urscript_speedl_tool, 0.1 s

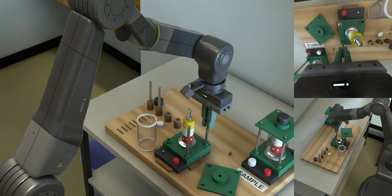R 170 803 971, 1 100 1, -66 0 75, 7. Base. Camera 946, 0 59 80, 100 0 0

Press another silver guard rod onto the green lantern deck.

speedl(in_tool([0.000, 0.003, -0.002, -0.04, 0.01, 0.00]), a=5)
rq_move(255)
set_base([0.000, 0.000, 0.00])
